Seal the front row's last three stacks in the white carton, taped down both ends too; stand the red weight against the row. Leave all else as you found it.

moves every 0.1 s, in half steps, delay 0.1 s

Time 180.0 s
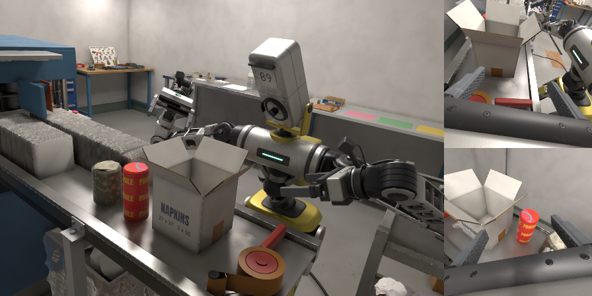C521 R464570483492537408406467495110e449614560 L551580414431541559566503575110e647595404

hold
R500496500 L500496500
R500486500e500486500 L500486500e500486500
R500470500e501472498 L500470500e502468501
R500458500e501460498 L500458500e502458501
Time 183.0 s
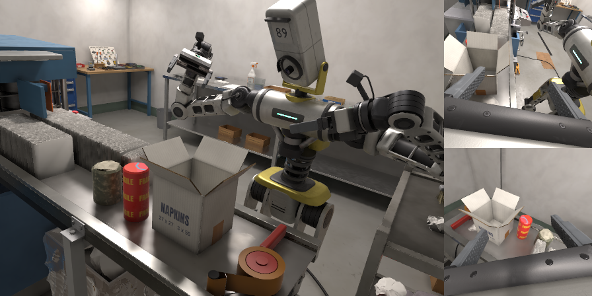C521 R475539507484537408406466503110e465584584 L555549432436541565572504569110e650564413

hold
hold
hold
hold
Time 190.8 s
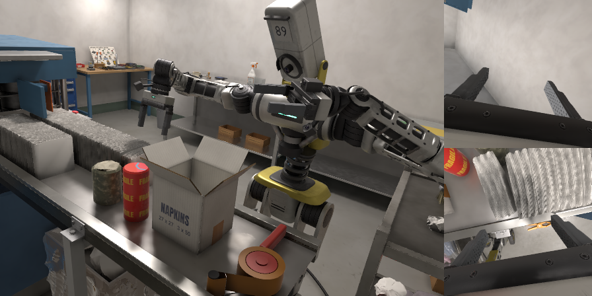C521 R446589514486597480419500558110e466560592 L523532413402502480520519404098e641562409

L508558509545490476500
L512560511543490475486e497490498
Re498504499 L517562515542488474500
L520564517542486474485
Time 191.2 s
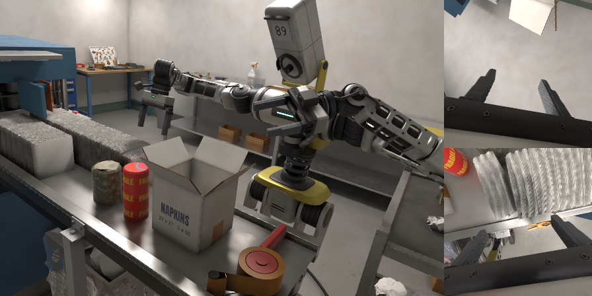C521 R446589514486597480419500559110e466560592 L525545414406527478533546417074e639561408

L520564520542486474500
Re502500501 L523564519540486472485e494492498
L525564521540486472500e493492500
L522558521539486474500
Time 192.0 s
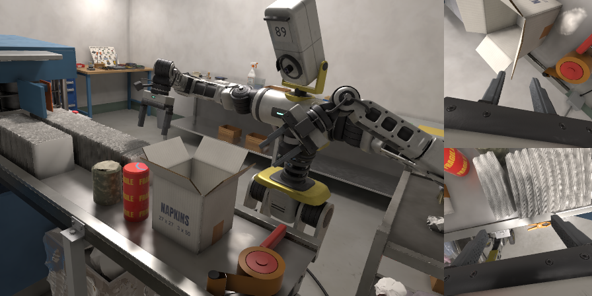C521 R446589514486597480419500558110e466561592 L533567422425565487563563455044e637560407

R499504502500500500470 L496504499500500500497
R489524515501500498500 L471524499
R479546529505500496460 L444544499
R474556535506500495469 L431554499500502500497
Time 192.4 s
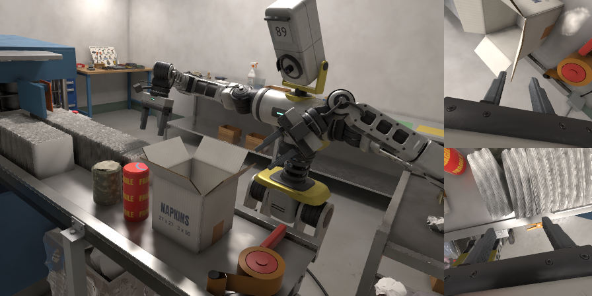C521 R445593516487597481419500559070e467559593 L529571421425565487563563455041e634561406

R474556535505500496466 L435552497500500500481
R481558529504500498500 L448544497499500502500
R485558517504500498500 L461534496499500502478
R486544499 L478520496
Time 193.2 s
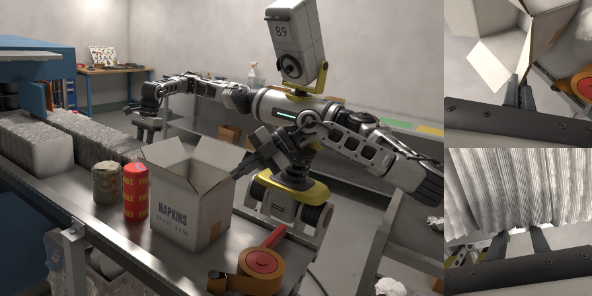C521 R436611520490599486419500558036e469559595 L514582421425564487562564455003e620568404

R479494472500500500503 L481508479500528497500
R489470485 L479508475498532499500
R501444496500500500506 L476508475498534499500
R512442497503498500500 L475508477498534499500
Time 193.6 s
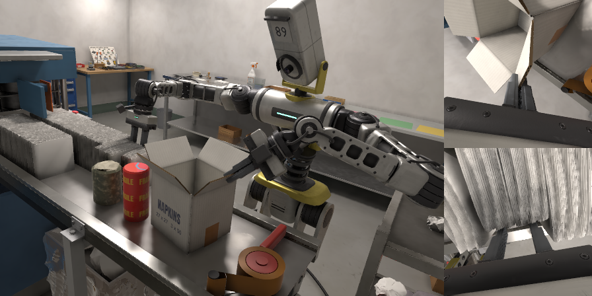C521 R433606515490598486419500558043e465564589 L510582417424564503552564443003e620568404

R524454488505496496508 L474508478498534499500e474500498
R539472474510494493500 L473508480498534499500
R553486465514492491509 L470508483497534498500
R558492461515492489500e473520433 L469508485497534498500
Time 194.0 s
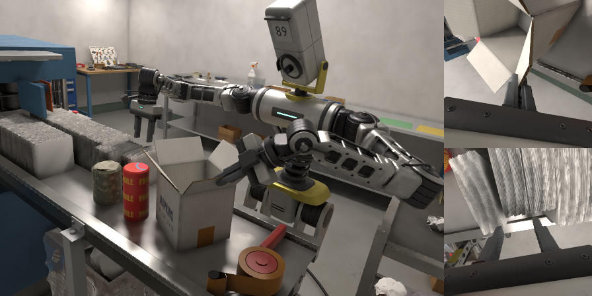C521 R440597512494599491417500555060e462566584 L504582412427564523535564432003e614569403

R554492463515492489500e476506438 L469508487497534498500
R532496476509494494500e487498463 L469508492498534499500
R509500492504498498500 L468508494498534499500
L468508496497534500500
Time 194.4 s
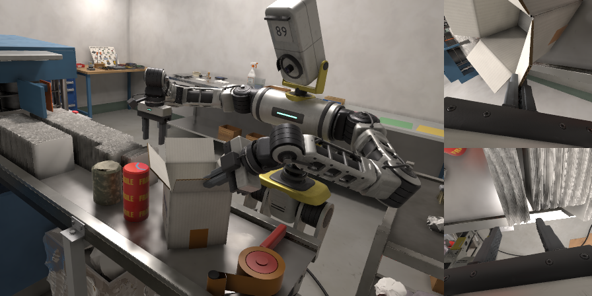C521 R450596505499600500414499551060e457569572 L498582410435564541516564425003e601570404

L470508497497532500531
L481508499497520500500
L492500501
R502498501
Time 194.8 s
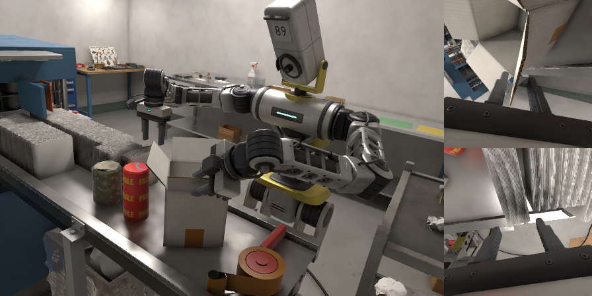C521 R449596505500600500414500551060e457569571 L492584409444565552502564423034e588568407

hold
hold
hold
hold
R500520500 L517480483
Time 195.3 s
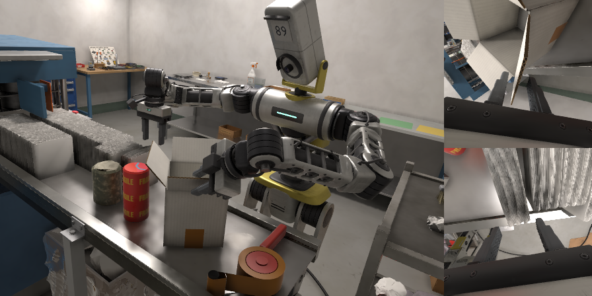C521 R449596505500600500414500551060e457569571 L493583409444565551502563423034e588568407

R498540499500500500496e504494518 L534462468
R500542500 L540454465
R500534500 L537458470
R500526500 L523474479
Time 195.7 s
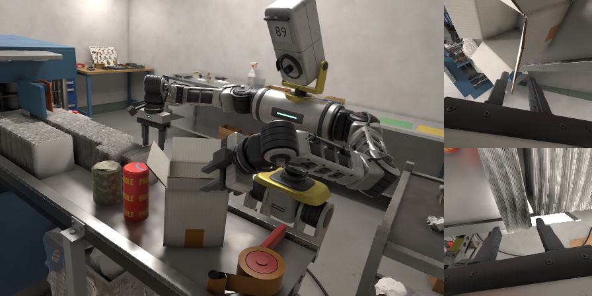C521 R449603505500600500414500551060e457568574 L499576404443565551502563423034e591565406

R500514500
R500504500500500500481
hold
L500500500
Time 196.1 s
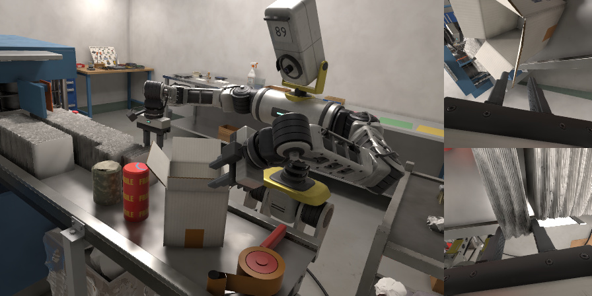C521 R449606505500600500414500551043e458569575 L501573401444565551502563423034e592563406

R501494498 L500498500497504500500
R505468496493502502500 L502498497482514507500
R510438493488504506500 L506498495469526515497
R526418495488508509500 L509494494463532517500
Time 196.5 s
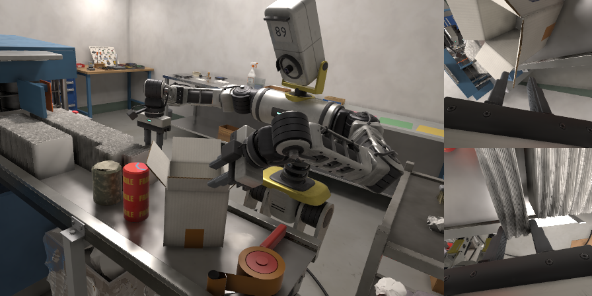C521 R450603505499600498414500552040e458568575 L501573401445566550497559419034e591562406

R542412494488514509500 L509494492461532519500
R546410494488518509500e492470487 L508496493461532519500e511490495
R549410494490518507500 L508496493461532519495
R550412490490520507500 L507494490461532519500
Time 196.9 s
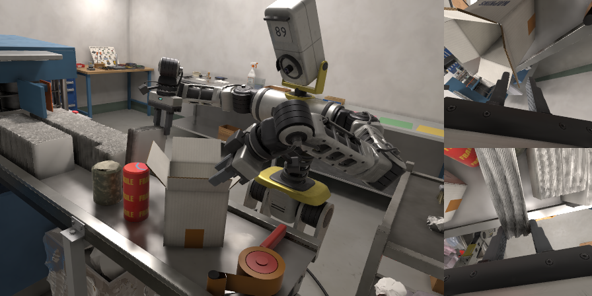C521 R458584504492599490420499560040e457563573 L503572400446572543469531410031e592560406

R549416484488520509500e497432478 L507496490461532519500
R548418476488520509500e500420473 L506496492461532519500
R546418467488522509500e501424458 L508494493461534516496
R544426450486522509500e506424445 L506496492462534514500
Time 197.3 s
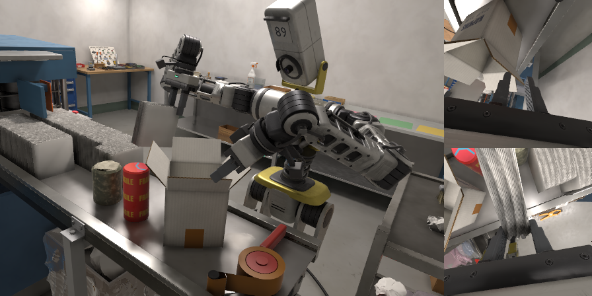C521 R469565500483597483430500571040e456550566 L505571398445576535445498417026e595560405

R540434435486524509500e515416442 L506498492462534514500
R540436428488524506500e527408440 L508496493462534514500
R543438428490524503500e539404444 L509494492463534513496
R545442429494524498500e549406447 L507496490462534512500
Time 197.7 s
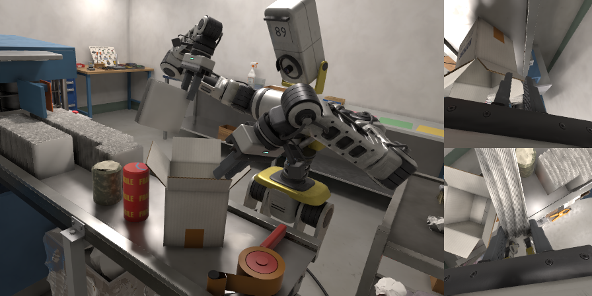C521 R478550487473594479444503583040e459532553 L506570396445579526427469439022e597559404

R543446428498524493500e561410448 L506498492460534510500
R544460423499522492500e565422446 L506498492461536509500
R545476422499522492500e557448435 L508496493462536507496
R545494419499520492500e546472424 L508496493462536507500
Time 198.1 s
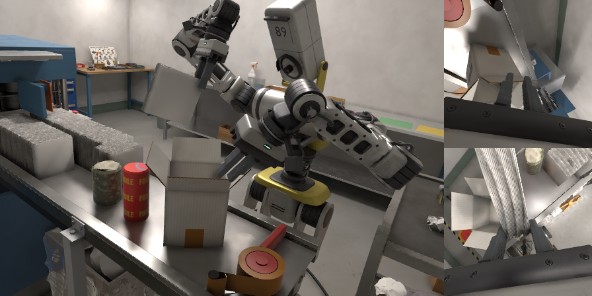C521 R488539471473595482460506592040e472512541 L508569394444581517418449472018e599559404

R546508414499518492500 L506498492461536506497
R547518413499518492500 L506500492461536506500
R545526412498520493500 L506500492461536506500
R545528412498520493500 L507498490460534503500
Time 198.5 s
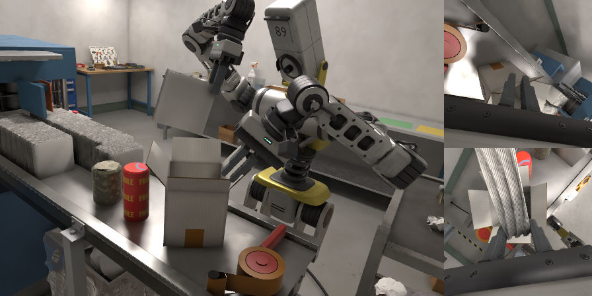C521 R498540452477596486476508597040e482508522 L509568393444582508419443512011e601558404

R543524418499516492500 L506498492460534503500
R527516450499510494500 L506498492460536503500
R509506484 L506498492460536503496
L506496495460536503500
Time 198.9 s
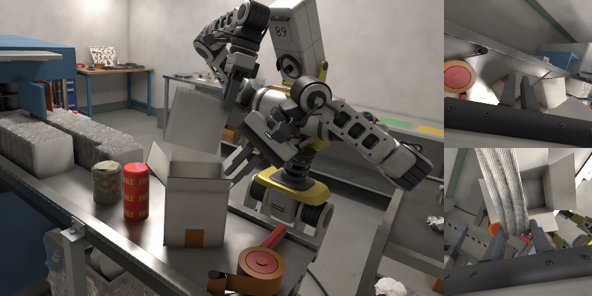C521 R507545435481597488488509599040e492511507 L511568390442582499429450550011e604559403

L506498495462534504500e521500498
L504500495478520503500e516500499
hold
hold
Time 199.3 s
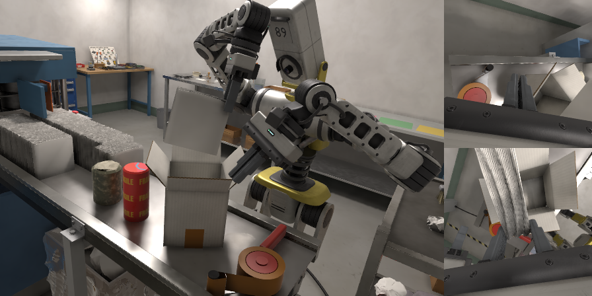C521 R507545435481597488488510599040e492511507 L512568389439579492444465575003e608559403

hold
R500500500499500502500
hold
hold
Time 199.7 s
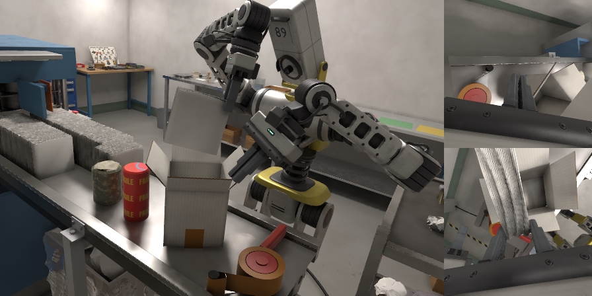C521 R507545435480597488488510599040e492511507 L512568389439579492444465575003e608559403

R500532500499500487500
R502568497499498474500
R499582494497498473500
R501580496499500477500
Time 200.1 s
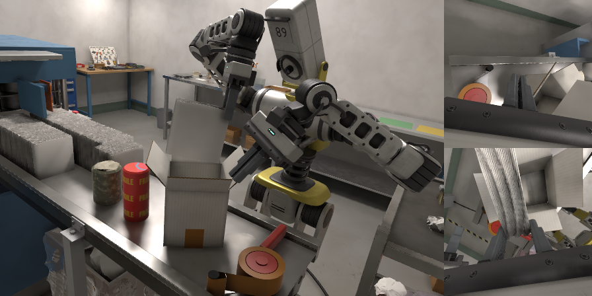C521 R507552435490599487489512599040e487515508 L512568389439579492444464575003e608559403

R502580494501500486500
R502584491499500494500e478528493
R501586488
R501584488
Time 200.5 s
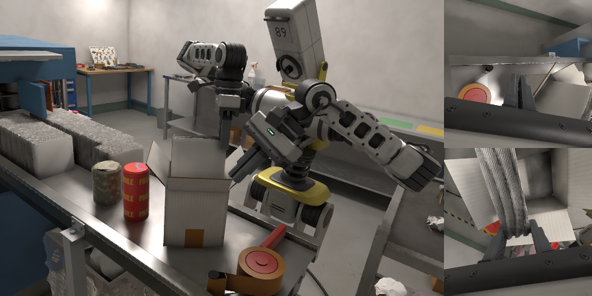C521 R507571434501599486490514599040e479523507 L512568389439579492444464575003e608559403

R500584490
R500582490
R500578490
R500572490
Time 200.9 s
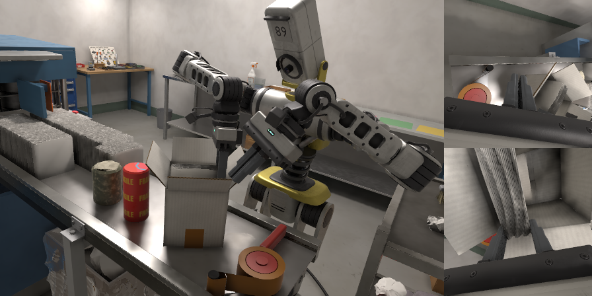C521 R507590431501599486490514599040e476531504 L512568389439579492444464575003e608559403

R500556493
R501538496500500500514
R500520497
hold
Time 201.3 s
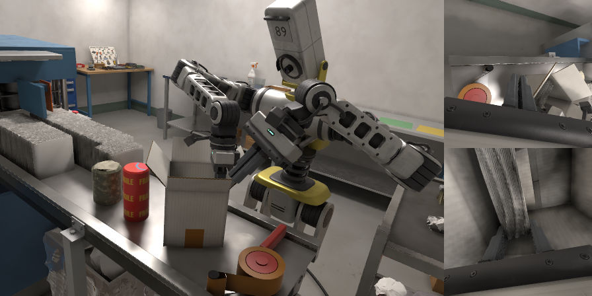C521 R507602429501599486490514599040e476537501 L512568389439579492444464575003e608559403

hold
R500494500
R499466504
R498436509
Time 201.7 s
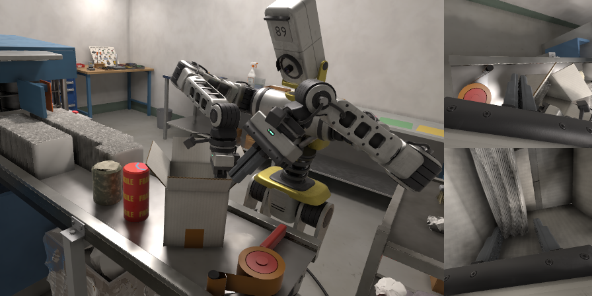C521 R507603429501599486490514599054e476537501 L512568389439579492444464575003e608559403

R496418512499500504503
R492410511500500510507
R482408514499500514500
R470412520497498518508
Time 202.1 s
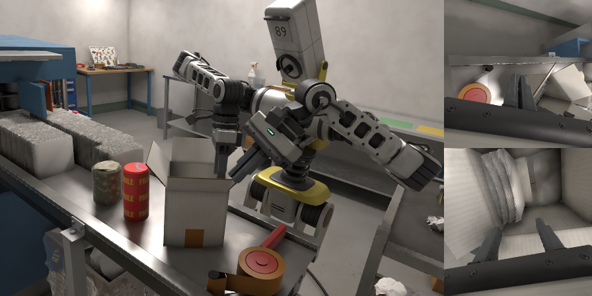C521 R506586432498599486490514598061e477529505 L512568389439579492444464575003e608559403

R452434534498494516500
R437458548501486513509
R423478558500480510500e461492570
R415490564500478510505e455502581
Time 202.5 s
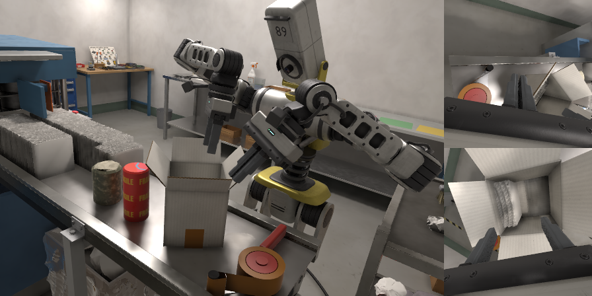C521 R496571439487598484483514598078e475521514 L512568389439579492444464575003e608559403

R413498568500478510500e454514583
R413502565501476508500e458520584
R412508562501476508500
R412512562501478508507
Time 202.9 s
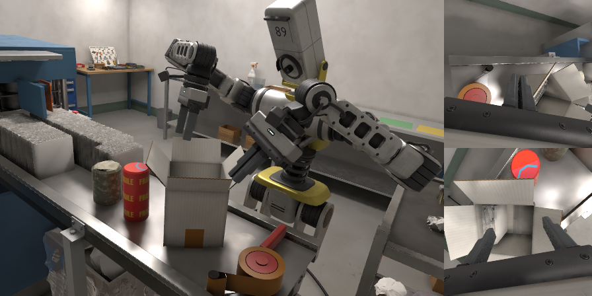C521 R477570453483597481465512593083e465524532 L512568389439579492444464575003e608559403

R412514562500476507500
R411516561500476507511
R411516561500476510500
R412518559500476510506e493532570
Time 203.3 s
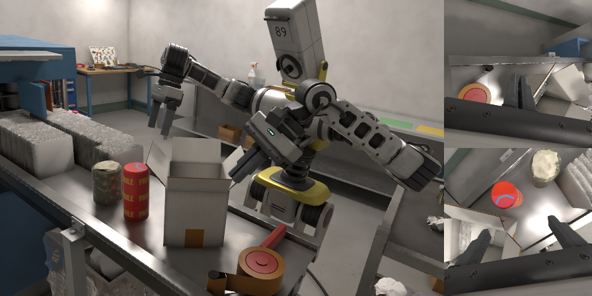C521 R457573467481596477448510585101e459532550 L512568389439579492444464575003e608559403

R413522558501476508500
R411526556501476508500
R411532554500476510500
R412536552500476510500
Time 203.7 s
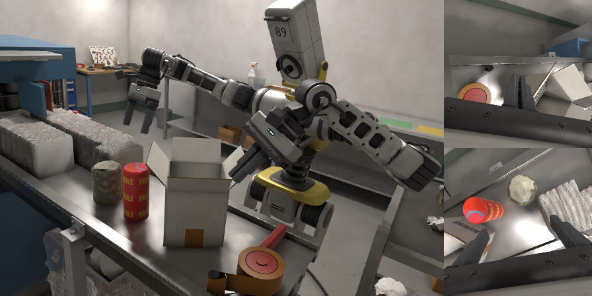C521 R438578480480594474432506573107e457540565 L512568389439579492444464575003e608559403

R415538552500476510500
R420536548501478508500
R451522529501486506500
R484508508
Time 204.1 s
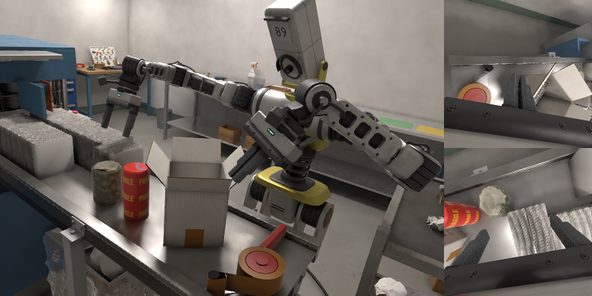C521 R419586492478593470420501560107e458548573 L512568389439579492444464575003e608559403

hold
hold
hold
hold
R501498498
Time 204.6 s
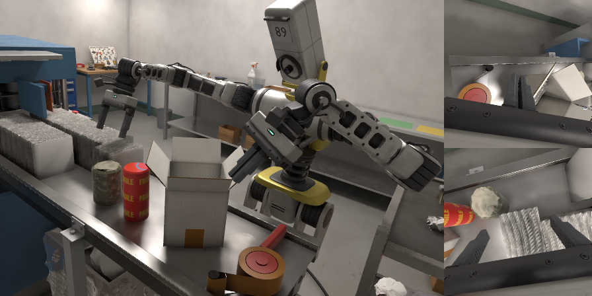C521 R417587493478593470419500558107e458549574 L512568389439579492444464575003e608559403

hold
R501498498
hold
hold
hold
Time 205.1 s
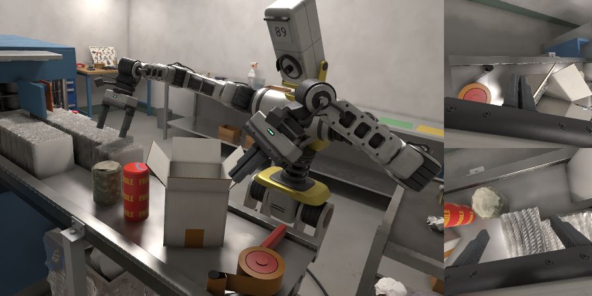C521 R417587492478593470419500559107e458549574 L512568389439579492444464575003e608559403

R496516495512500491500e493484470
R493530490523500482500
R489534487527500480500
R491538488527500480500
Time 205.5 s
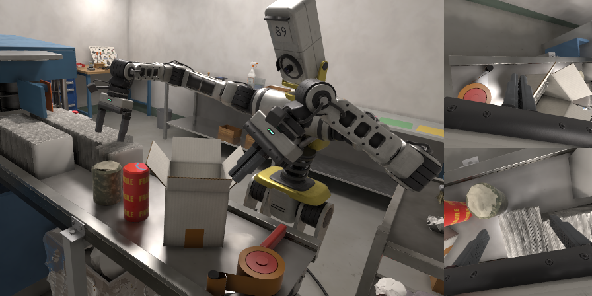C521 R416591491486597480419500559107e457546568 L512568389439579492444464575003e608559403

R496542492521500485500
R496548495513500492497
R498552499507500498500
R500550500
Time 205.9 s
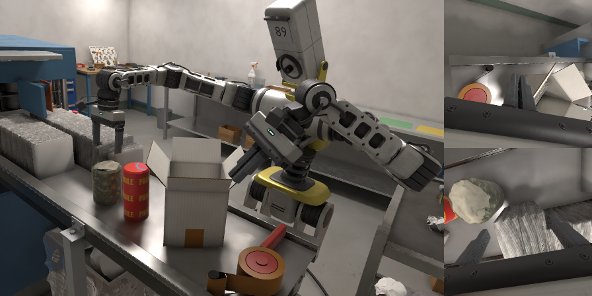C521 R414601489496600494419500559104e455546555 L512568389439579492444464575003e608559403

R500532500500500500500
R500514500
R500504500
hold
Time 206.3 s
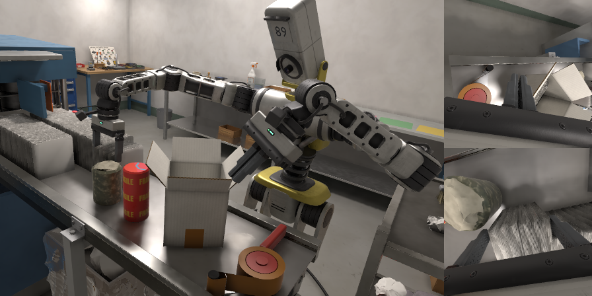C521 R415607489496600494419500559104e454549554 L512568389439579492444464575003e608559403

R500500500500500500474
hold
hold
hold
R502494501
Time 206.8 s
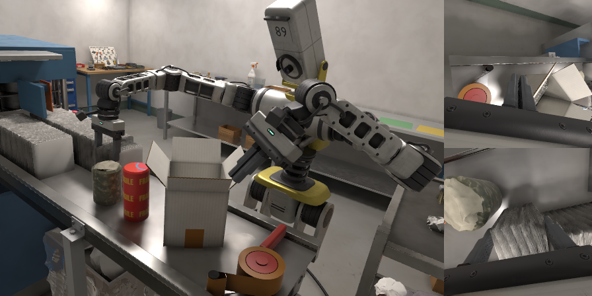C521 R415607489496600494419500559080e454549554 L512568389439579492444464575003e608559403

R508466503499500502500
R519434504496502502500
R538416506495508504500
R551410508495514506500e513468537
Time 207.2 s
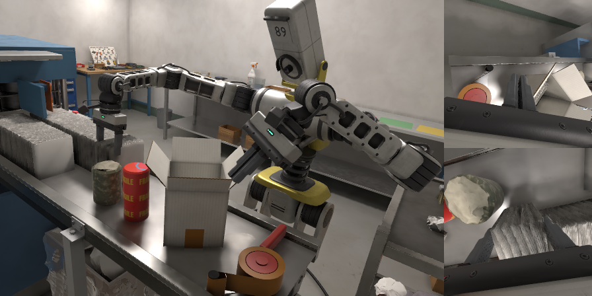C521 R417600490495600493419500559080e455546557 L512568389439579492444464575003e608559403

R556410511495518506500e514466535
R558410508495518506500
R559410504495518506500
R557410500495518506500
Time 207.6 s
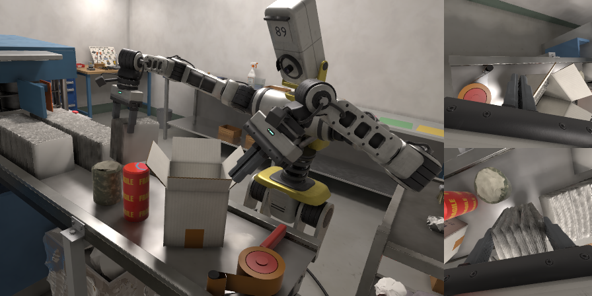C521 R429580492488599490427499569080e457540565 L512568389439579492444464575003e608559403

R555412489495520506500
R552416476495520506500
R550420460494522505500
R549422444492524507500e520440445
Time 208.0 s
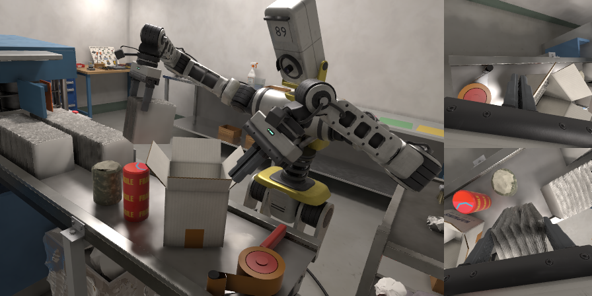C521 R441560490481597488438498579080e460532563 L512568389439579492444464575003e608559403

R548424438496526505500e529436434
R549428437499526502500e533440425
R551438433498524499500e541440424
R551450431500524497500e548444424
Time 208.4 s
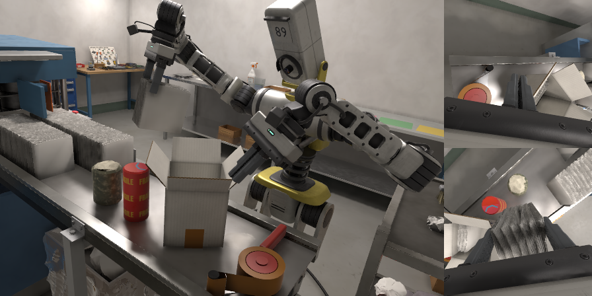C521 R452544477476596489455499589080e466519549 L512568389439579492444465575003e608559403

R552472429501524496500e546462420
R554498423501524496500e539480420
R555518419501522496500e536494420
R556528417501520496500e538502418
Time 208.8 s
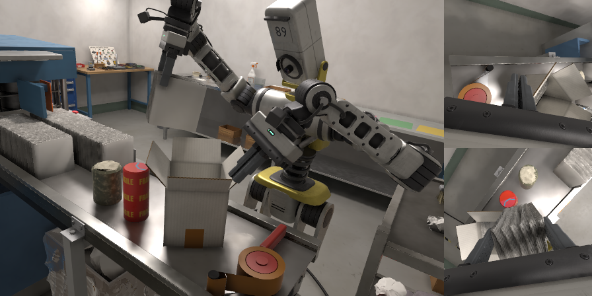C521 R464537460477597494473500596080e476510531 L512568389439579492444465575003e608559403

R556536417501520496500e542510416
R552536422500520497500
R533522452498512499500
R511506485
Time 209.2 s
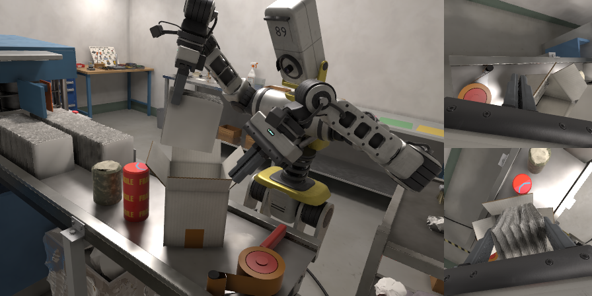C521 R476544442479598498489500599080e485512512 L512568389439579492444465575003e608559403

hold
hold
hold
hold
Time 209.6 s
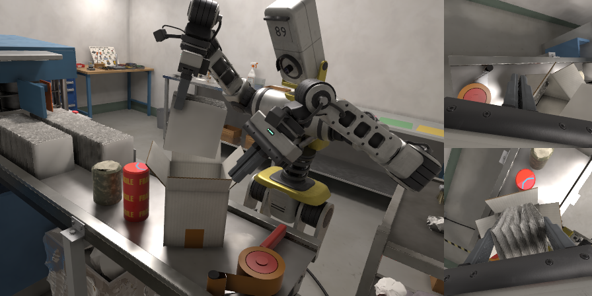C521 R477545440479598498490500600080e486512511 L512568389439579492444465575003e608559403

hold
R504532505502500491500
R507566508503500482500
R504580508501500481500
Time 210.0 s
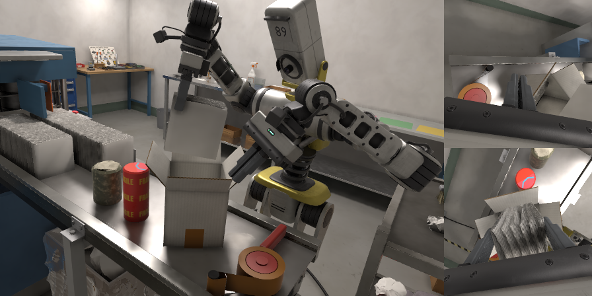C521 R478548441481598498490500599080e484513511 L512568389439579492444464575003e608559403

R507580508501500486500
R505580506502500491500
R503582502501500496500
R500584500500500497500
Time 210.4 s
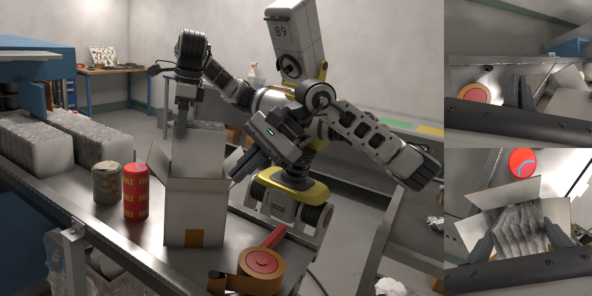C521 R479566442492600499490500599080e476520514 L512568389439579492444464575003e608559403

R499584502
R502584501
R500584500
R500580500
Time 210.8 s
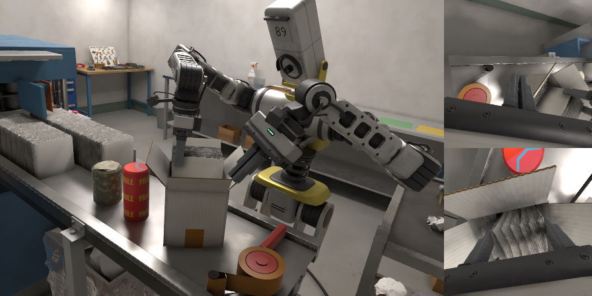C521 R479585442493600499490500599080e471528514 L512568389439579492444464575003e608559403

R500572500e493524492
R502556501
R502540501500500500513
R500522500
